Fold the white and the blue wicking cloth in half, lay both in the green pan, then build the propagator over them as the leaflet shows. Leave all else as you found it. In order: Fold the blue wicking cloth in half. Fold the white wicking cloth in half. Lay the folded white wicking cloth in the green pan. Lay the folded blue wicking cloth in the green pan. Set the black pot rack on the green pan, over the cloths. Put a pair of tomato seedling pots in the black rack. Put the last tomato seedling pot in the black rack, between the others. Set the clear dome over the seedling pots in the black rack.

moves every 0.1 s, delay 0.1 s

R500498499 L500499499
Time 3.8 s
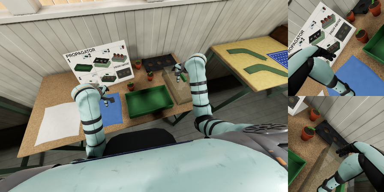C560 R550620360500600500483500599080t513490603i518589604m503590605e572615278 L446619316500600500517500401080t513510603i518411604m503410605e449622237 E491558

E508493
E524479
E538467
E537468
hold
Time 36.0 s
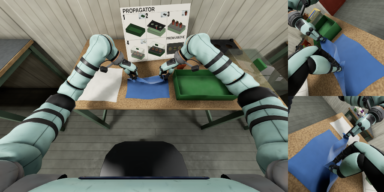C561 R525604332500600498400500499000t513536603i514549604m505538553e598576285 L481604330500600498400500498000t514455603i513444605m505461553e414590284 E500550

R500520472 L500520471
R500520475 L500520475
R500518479 L501518479
R499516483 L501516483
R498513489 L502513489e504512489
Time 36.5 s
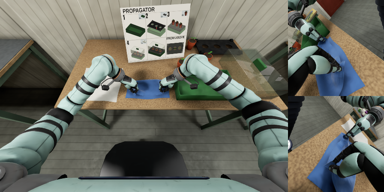C561 R525616319500600497400500498000t513536603i514549604m505538553e603584276 L481616318500600497400500498000t514455603i513444605m505461553e410599274 E500550

R496509494 L504509494
R496507496 L504507497
R496506497 L503506498
R498503498 L502503498
hold
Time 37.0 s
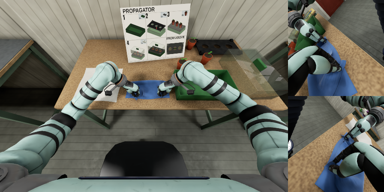C561 R524620317500600497400500498000t513536603i514549604m505538553e602586275 L483620316500600497400500499000t514455603i513445605m505461553e413602272 E500550

R500500499
hold
hold
R501499499t501508497 L498500499
R502499499t501502499i501496499m500500501 L497500499t500499499i501507498m500501501
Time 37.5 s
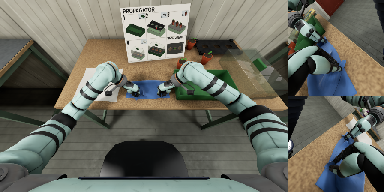C561 R524620317500600497400500498000t513536603i514549604m505538553e602586275 L483620316500600497400500499000t514455603i513445605m505461553e412602272 E500550

R503499500t500488502i499507501m500499505 L496500499t499517503i500498500m500502504
R503499500t500478502i499516501m500500506 L496500499t499529502i500490500m500502507
R503499499t500476501i499518501m500499508 L496500499t499532501i500488500m500501505
R503499499i499517500 L495500499t500530498i500488500m500500502
R503499500t500492500i500512500 L495500500t500525497i500492500m500500503
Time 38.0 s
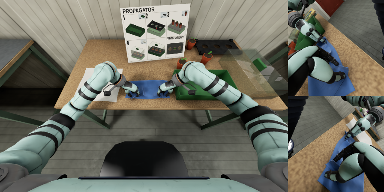C561 R526620318500600497400500498026t513513604i513566605m505537561e603586274 L481620316500600497400500499024t513485604i513433605m505463559e411602271 E500550

R502499500i500509500 L496500500500499500500t500519497i500495500
R502499499 L496499499t500508499i500499500
R503499499t500501500 L496499499t500491501i500507500m501500500
R503499499t500503500i500501500 L496499500t500498502i500503500m500500501
R503499499t500508499i500493500 L496499500t500495502i500503500
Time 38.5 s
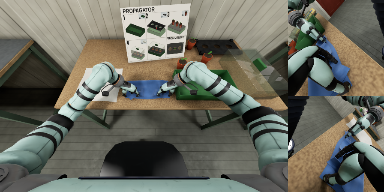C561 R528620318500600497400500498030t513513604i513574605m505536562e604586273 L479620316500600497400500498031t513492604i513433605m505464562e410602270 E500550

R503499500t500512499i501486500m500500497 L496499499t500497501
R503499500t501514498i501483499 L496499499
R503499499 L496499499t500496500
R503498499t499491501i499503500m500500503 L497498499t500496500i500507500m500500499
R502491499t499486502i499509501 L498491499t500491499i501512499m500500497
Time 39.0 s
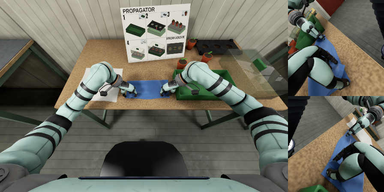C561 R529620318500600497400500498010t514525603i513559605m506536560e605585273 L478620316500600497400500498027t513488604i513433605m505464563e408601270 E500550

R500483499i499510501 L499484499t500488498i501515498
R499478499i500504500 L500479499t500502500i500496500m500500501
R500477499 L500477499e499489511
R500478499i500499500 L500478500m500500502e500490510
R500482499 L500482499e499491509
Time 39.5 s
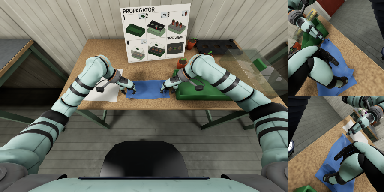C561 R529610318500600497400500498027t513512605i513567605m505537563e607579276 L477610316500600497400500498025t513487604i513435605m505464562e406596274 E500550

R500489499 L500489499e500494505
Le501498502
hold
hold
B500501500
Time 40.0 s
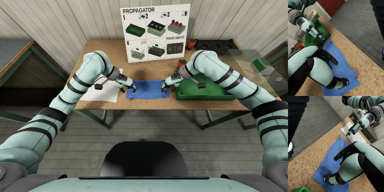C561 R530607318500600497400500498027t513512605i512567605m505537563e607578276 L477607316500600497400500498026t513488604i513434605m505464562e406594276 E500550

B500507500
B500519500
B500532500
B500543500
B500552500
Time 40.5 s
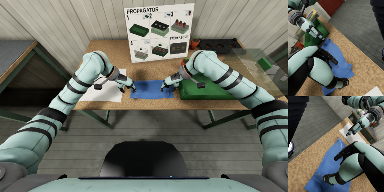C561 R529607318500600497400500498027t513512605i512567605m505537563e609578277 L477607316500600497400500498026t513488604i513434605m505464562e407595275 E500550

B500558500
B500561500
B500560500
B500555500
B500548500
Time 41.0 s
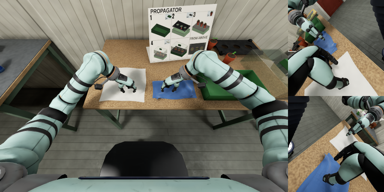C561 R530607318500600497400500498027t513512605i512567605m505537563e611578276 L478608316500600497400500498026t513488604i513434605m505464562e410594276 E500550

R502499499 B500539500
B500527500
B500514500
hold
hold
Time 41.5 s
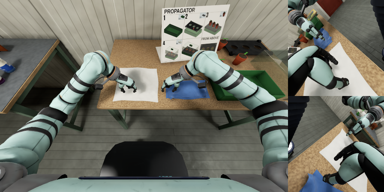C561 R530607318500600497400500498027t513512605i512567605m505537563e608578276 L478608316500600497400500498026t513488604i513434605m505464562e407594276 E500550

hold
hold
hold
hold
hold
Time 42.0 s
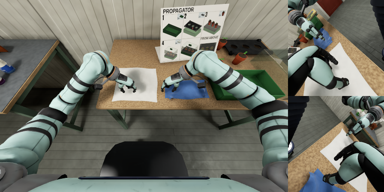C561 R530607318500600497400500498027t513512605i512567605m505537563e608578276 L478608316500600497400500498026t513488604i513434605m505464562e406594276 E500550

hold
R488500496501501500500 L489499497501501500500
R474501492501502500500 L476501495501502500500
R463503489502503500500 L466504494502503500500
R459507488502503500500 L463507493502504500500e480503479
